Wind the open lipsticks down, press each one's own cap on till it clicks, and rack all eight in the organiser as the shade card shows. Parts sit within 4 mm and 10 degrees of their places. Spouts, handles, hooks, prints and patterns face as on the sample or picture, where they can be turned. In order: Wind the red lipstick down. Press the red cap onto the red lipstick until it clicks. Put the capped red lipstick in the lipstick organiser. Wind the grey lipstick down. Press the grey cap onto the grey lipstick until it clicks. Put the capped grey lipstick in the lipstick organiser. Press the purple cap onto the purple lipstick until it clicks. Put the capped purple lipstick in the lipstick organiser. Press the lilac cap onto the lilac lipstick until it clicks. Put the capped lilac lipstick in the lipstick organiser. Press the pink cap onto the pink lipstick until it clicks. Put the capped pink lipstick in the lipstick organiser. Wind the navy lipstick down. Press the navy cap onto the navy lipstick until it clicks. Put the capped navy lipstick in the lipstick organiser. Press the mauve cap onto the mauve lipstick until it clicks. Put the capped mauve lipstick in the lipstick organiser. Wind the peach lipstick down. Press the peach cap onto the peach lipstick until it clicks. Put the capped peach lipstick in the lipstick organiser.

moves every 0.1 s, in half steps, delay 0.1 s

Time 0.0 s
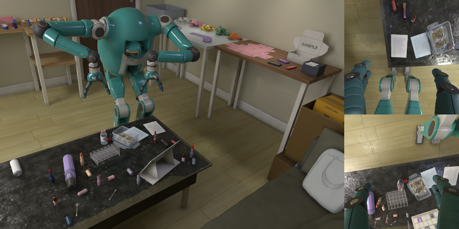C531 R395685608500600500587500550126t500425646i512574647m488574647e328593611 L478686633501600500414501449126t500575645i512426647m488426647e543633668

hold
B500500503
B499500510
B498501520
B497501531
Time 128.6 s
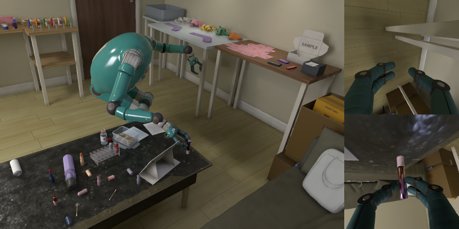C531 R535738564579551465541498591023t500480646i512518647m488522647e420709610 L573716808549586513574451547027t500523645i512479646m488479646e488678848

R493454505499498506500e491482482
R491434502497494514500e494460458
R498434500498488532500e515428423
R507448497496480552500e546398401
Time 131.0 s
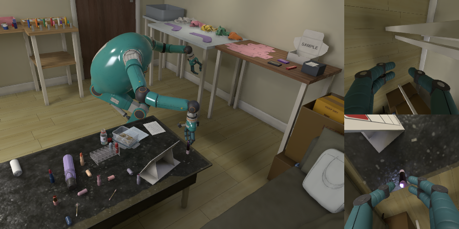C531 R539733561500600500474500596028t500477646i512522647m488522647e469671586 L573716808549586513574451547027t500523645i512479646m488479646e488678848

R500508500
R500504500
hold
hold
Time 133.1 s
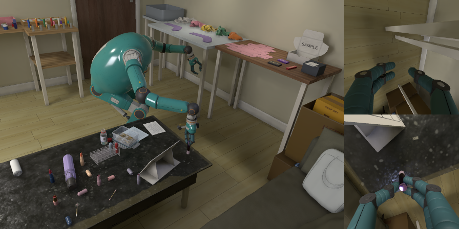C531 R539736561501600500474501596004t500489644i512512647m488508645e469672586 L573716808549586513574451547027t500523645i512479646m488479646e488678848

R498526502
R495528503m500483492
Ri500478490m500482491
R496524501
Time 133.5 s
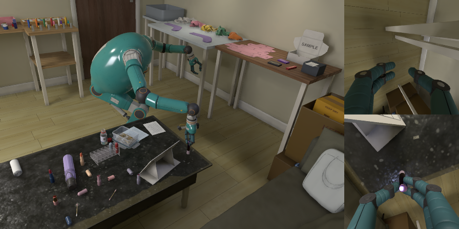C531 R540736561501600500474501596004t500489644i512512646m488507645e470673587 L573716808549586513574451547027t500523645i512479646m488479646e488678848

R496516501
R496504501
R498496502
R500488502
R500480500t500522488i500478490m500483492
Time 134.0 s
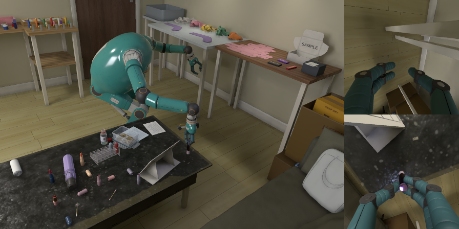C531 R539735561500600500474500596004t500489644i512512647m488507645e469672586 L573716808549586513574451547027t500523645i512479646m488479646e488678848

R500480500t500517492i500482492m500487494
R500484500
R500490500
hold
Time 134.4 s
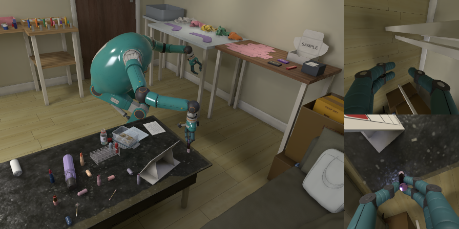C531 R539731561500600500474500596005t500489644i512512647m488508645e469670585 L573716808549586513574451547027t500523645i512479646m488479646e488678848

hold
hold
R500490500
R496476499
R478458498498502502500
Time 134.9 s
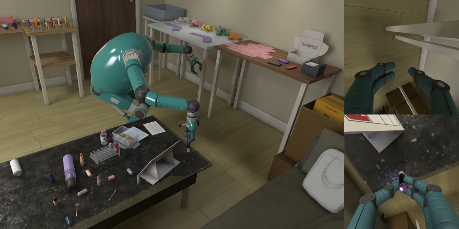C531 R539729561501600500474500596005t500489644i512512647m488508645e468669585 L573716808549586513574451547027t500523645i512479646m488479646e488678848

R454446495495506503500
R438450494493508503500
R434464493493508503500
R438476494495506503500
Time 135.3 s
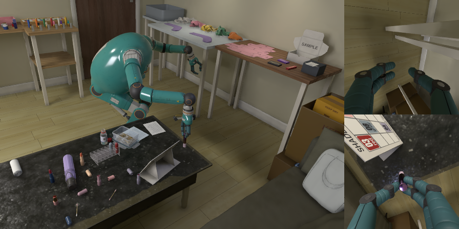C531 R529719560499600496478504597005t500489644i512512647m488508645e456659580 L573716808549586513574451547027t500523645i512479646m488479646e488678848

R440478495495506503500e445480491
R436480496493508503500
R426480494493508503500
R410476491491510504500
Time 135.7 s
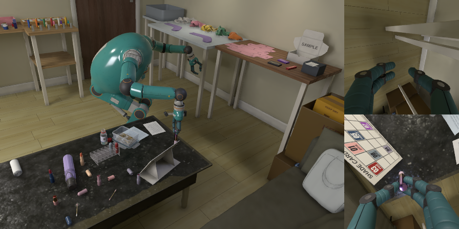C531 R515714560497600491483508598005t500489644i512512647m488508645e442657579 L573716808549586513574451547027t500523645i512479646m488479646e488679848

R394472488489512504500t500520490i500480491m500485493
R386472488487512504500t500523488i500478490m500483492
R382472487487514504500t500525486i500476489m500481491e401502519
R382474487487514504500i500476488e396462523
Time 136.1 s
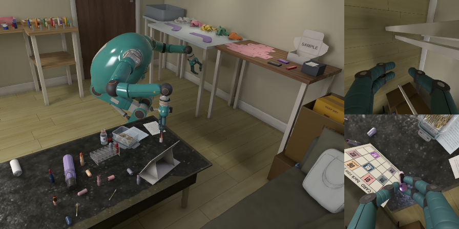C531 R492708557494598483491517598004t500489644i512512647m488507646e420661582 L573716808549586513574451547027t500523645i512479646m488479646e488678848

R380474487487514504500m500481490e392452530
R380476487487514504500t500522488i500478489m500483491e396464541 Le500502500
R380478487487512504500t500517492i500482492m500488494e399470550
R382478489487512502500e405478557
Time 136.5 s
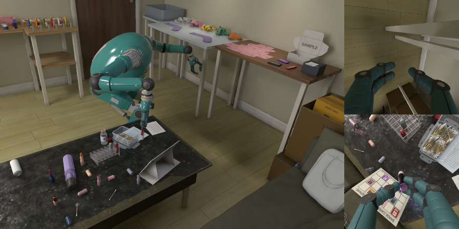C531 R465702554491596474501527596004t500489644i512512647m488507646e396652591 L573716808549586513574451547027t500523645i512479646m488479646e488679848

R380476489485514501500e412492565
R380480487485514501500m500487494
R382482487487512502500
R380480489488512500500
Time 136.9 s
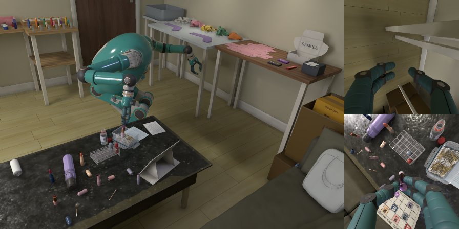C531 R439696552487593464510537592005t500488644i512512647m488507646e377651607 L573716808549586513574451547027t500523645i512479646m488479646e488679848

R380480489486512499500
R384482488486512499500
R396484490488512500500e459508574
R420488493490508500500
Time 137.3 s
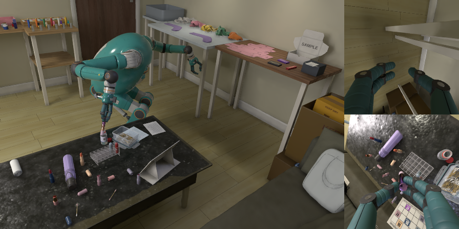C531 R413691549484589456518546587005t500488644i512512647m488507646e365651625 L573716808549586513574451547027t500523645i512479646m488479646e488679848

R450494496494504501500
R476498497
R492500498498502500500
hold
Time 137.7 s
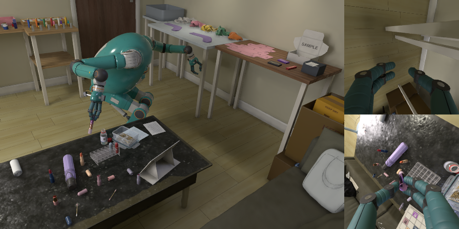C531 R403689548483587453520550585005t500488644i512512647m488507646e363652630 L573716808549586513574451547027t500523645i512479646m488479646e488679848

hold
R502512498511500498500t500516493i500484493m500489495
R501530496523500494500t500513494i500486494m500491496
R500560492541500488500t500511495i500488495m500493497
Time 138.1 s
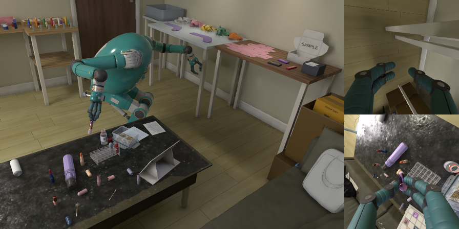C531 R403692548484589458521545587005t500488645i512512647m488507646e364652627 L573716808549586513574451547027t500523645i512479646m488479646e488679848

R500586492554500482500t500510496i500489495m500494497e531526443
R502600492554498482500t500509497i500490496
R502602492545498486500t500508497m500495498
R499578496526500493500t500509496
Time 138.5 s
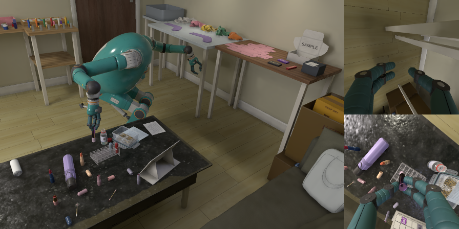C531 R403711547495600495524506597006t500487645i512512647m488508646e372658615 L573715808549586513574451547027t500523645i512479646m488479646e488679848

R498548500511500496500t500510496m500494498
R500522500t500508497i500491497m500495498
R500506500i500492497m500496498
Rt500507497
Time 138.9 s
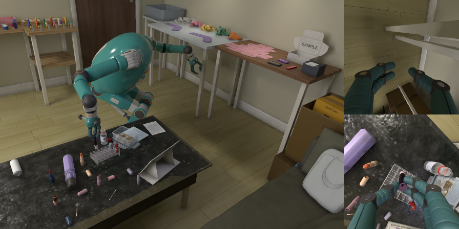C531 R402721547498600504524497597006t500487645i512513647m488508646e374662613 L573716808549586513574451547027t500523645i512479646m488479646e488679848

hold
hold
R500502500495502503500
R502504500493504505500
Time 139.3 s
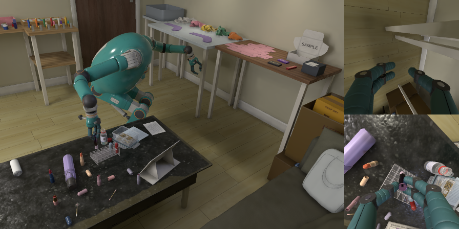C531 R402721547497600503525498597006t500487645i512513647m488508646e373662614 L573716808549586513574451547027t500523645i512479646m488479646e488679848

R502504500493502505500
R502506500
R500510500
R500514500
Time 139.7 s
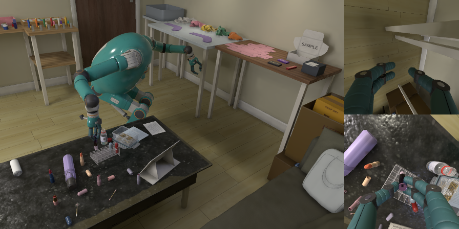C531 R403722547495600499526503597006t500487645i512513647m488508646e373662615 L573716808549586513574451547027t500523645i512479646m488479646e488679848

R500516500
R500520500
R500524500
R500528500
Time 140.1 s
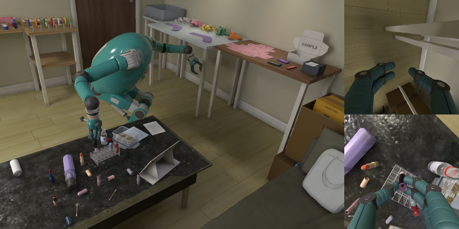C531 R403726547495600499526502597006t500487645i512513647m488508646e374664615 L573716808549586513574451547027t500523645i512479646m488479646e488679848

R498528500
R500524500
R500516500
R500508500
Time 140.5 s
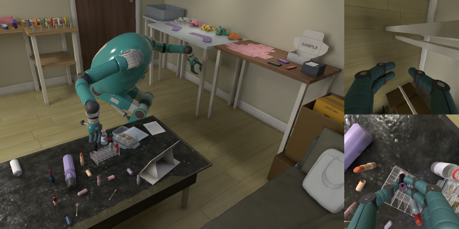C531 R402732547495600499526502597006t500487645i512513647m488508646e374667615 L573716808549586513574451547027t500523645i512479646m488479646e488679848

hold
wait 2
R500498500t500504499i500496499m500498500
Rt500501500i500499500m500499500
R500498500t500498500i500501500m500501500
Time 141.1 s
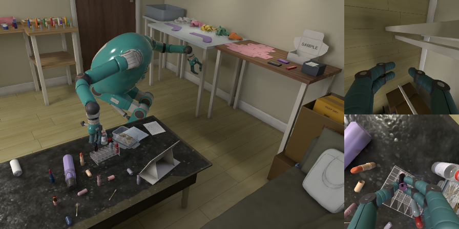C531 R402732547495600499526502597008t500487646i512513648m488509646e374667615 L573716808549586513574451547027t500523645i512479646m488479646e488679848

Rt500497500i500503500m500503500
Rt500496499i500504499m500504499
R500498500t500493500i500508499m500511500
R500490500t500493500m500511500
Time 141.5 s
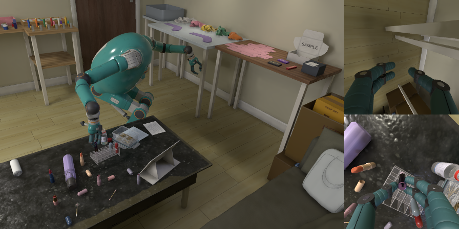C531 R402732547495600499526502597017t500482645i512518647m488514646e374667615 L573716808549586513574451547027t500523645i512479646m488479646e488679848

R500480500
R500460500i500502500
R500444500e494480499
R500446500e496478497
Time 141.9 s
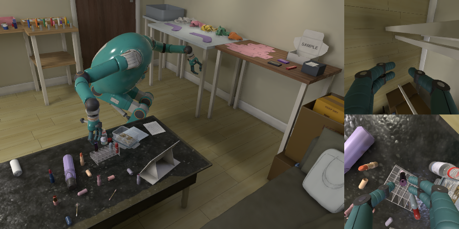C531 R402724547495600499526503597028t500477645i512522647m488522646e373663615 L573716808549586513574451547027t500523645i512479646m488479646e488679848

R500462500e496478497
R500480500e498490500
R500494500
hold
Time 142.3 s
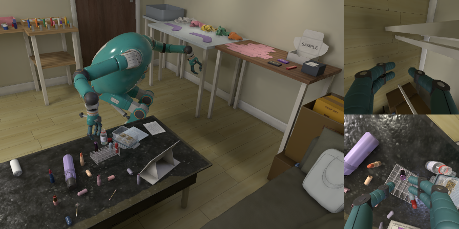C531 R402718547495600499526502597028t500477645i512522647m488522646e373661615 L573716808549586513574451547027t500523645i512479646m488479646e488679848

hold
hold
B498498500
B494494500
B490490500
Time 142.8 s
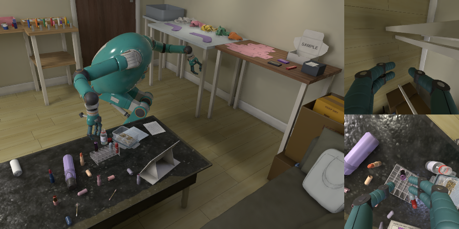C531 R402718546495600499526503597028t500477645i512522647m488522646e372661614 L572716807549586513574452547027t500523645i512479646m488479646e487679847

B485486499
B481482499
B478479499
B475476500
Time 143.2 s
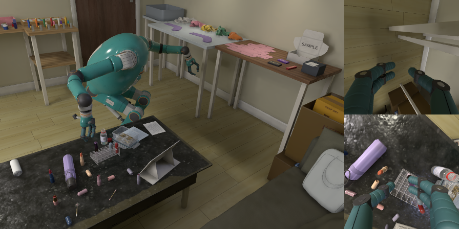C531 R392718539495600499526502597028t500477645i512522647m488522646e363661607 L563716800549586513574451547027t500523645i512479646m488479646e479679841

B471473499
B468470499
B466468499
B465466499
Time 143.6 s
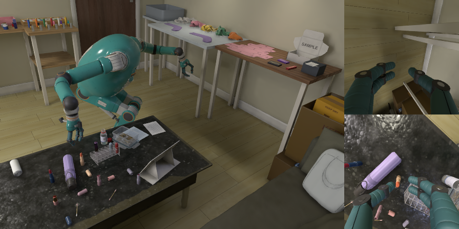C531 R377718528495600499526502596028t500477645i512522647m488522646e347661596 L548716789549586513574451547027t500523645i512479646m488479646e464679830

B463464499
B462463499
B461463499
B461463499
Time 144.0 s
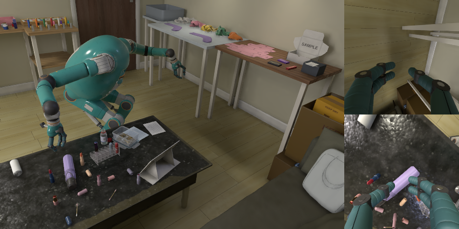C531 R357718514495600499527502596028t500477645i512522647m488522646e328661582 L530716774549586513574451547027t500523645i512479646m488479646e445679815

B461463499
B462463499
B463464499
B465467499
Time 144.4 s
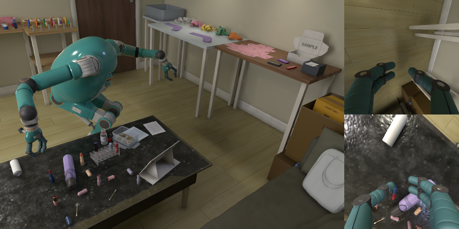C531 R337719500495600499527502596028t500477645i512522647m488522646e308661569 L511715760549586513574451546027t500523645i512479646m488479646e427679801

B467469499
B469471499
B472473499
B475476499
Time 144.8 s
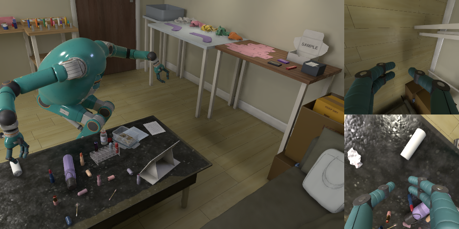C531 R321718489495600499527502596028t500477645i512522647m488522646e293661558 L495715748549586512574451546027t500523645i512479646m488479646e412679790

B479479499
B482483499
B486487500
B490491500
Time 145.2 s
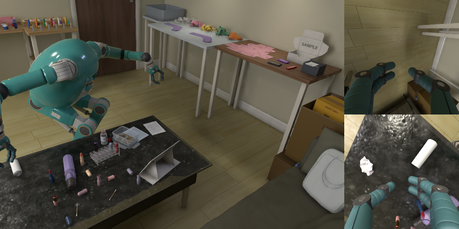C531 R312718483495600499527502596028t500477645i512522647m488522646e283661551 L486715741549586512574451546027t500523645i512479646m488479646e403679783

B495495500
hold
hold
hold
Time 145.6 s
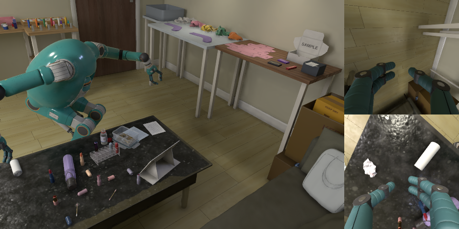C531 R311718482495600499527502596028t500477645i512522647m488522646e282661550 L485716740549586512574451546027t500523645i512479646m488479646e401679782

hold
R512502502498510500500
R527502507498522500500
R551504512496538497500
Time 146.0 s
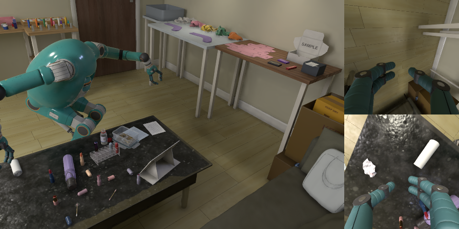C531 R313719483495600498535503594028t500477645i512522647m488522646e282661550 L485716740549586512574451546027t500523645i512479646m488479646e401679782

R572506516494552497500
R584506520493560495500
R588506521493566495500e521538488
R586508521495568493500e527546485
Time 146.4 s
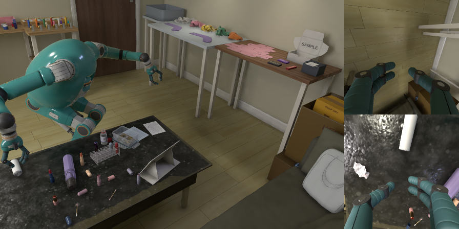C531 R331720486498600493572506570028t500477645i512522647m488522646e285668548 L485716740549586512574451546027t500523645i512479646m488479646e401679782

R590508521495568493500e532546482
R590508521496568491500
R592508522494568491500
R594510522494572489500e538520471
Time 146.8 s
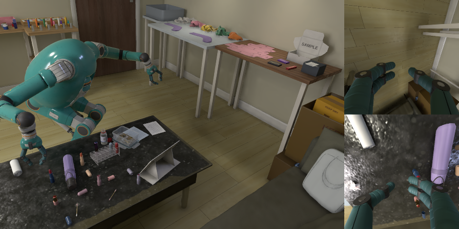C531 R351722491501599488597502525028t500477645i512522647m488522646e293677543 L485716740549586512574451546027t500523645i512479646m488479646e401678782

R594510522496572487500
R594510522496572487500e551528469
R599510523497576485500e555524466
R599510523497576483500e563530469
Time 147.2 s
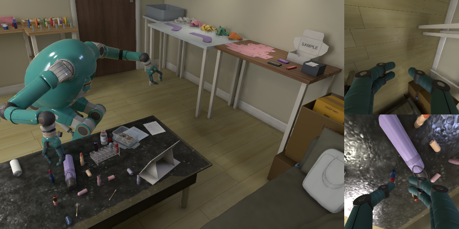C531 R373725496504598482595491470028t500477645i512522647m488522646e304682536 L485716740549586512574451546027t500523645i512479646m488479646e401679782

R599512525498576481500e565522470
R599514525498576481500e572526473
R599512523500576480500e578526474
R601514524500576478500e582524477
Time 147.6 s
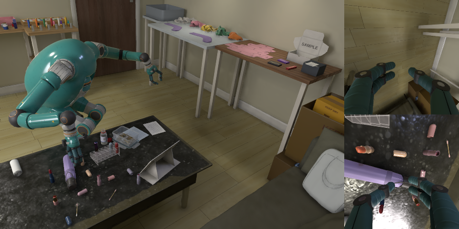C531 R395728501508597477561477424028t500477645i512522647m488522646e320688530 L485716740549586512574451546027t500523645i512479646m488479646e401679782

R601514524500576478500
R599516523501574476500
R599518525501574476500
R601518526501574474500
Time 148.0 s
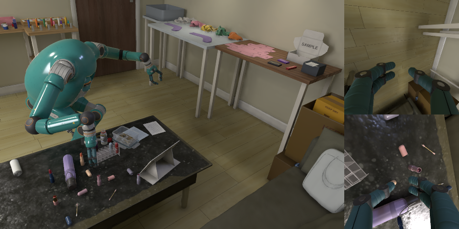C531 R418732506511595471506470405028t500477645i512522647m488522646e341698530 L485716740549586512574451546027t500523645i512479646m488479646e401679782

R601520524501572472500
R601522524503572472500
R601526526504572470500
R597530525504568470500
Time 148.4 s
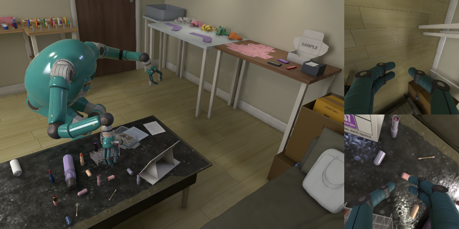C531 R440737511514593466449477417028t500477645i512522647m488522646e363709539 L485716740549586512574451546027t500523645i512479646m488479646e401679782

R587536523503562472500
R562536516502544480500
R533530508500524488500
R514518503
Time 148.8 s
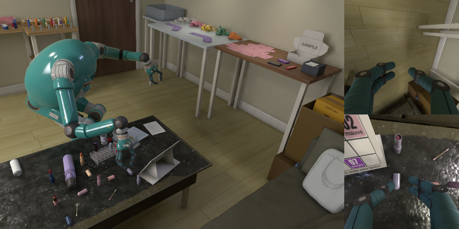C531 R454744514516591462421488439028t500477645i512522647m488522646e376714550 L485716740549586512574451546027t500523645i512479646m488479646e401679782

R504506501500502498500
hold
hold
R499502504
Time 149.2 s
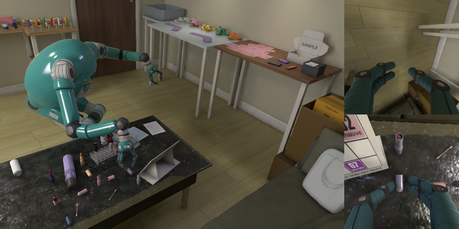C531 R455745514517591462421489440028t500477645i512522647m488522646e376714550 L485716740549586512574451546027t500523645i512479646m488479646e401679782

R501506506
R501514504
R502524502500502500500
R500526500
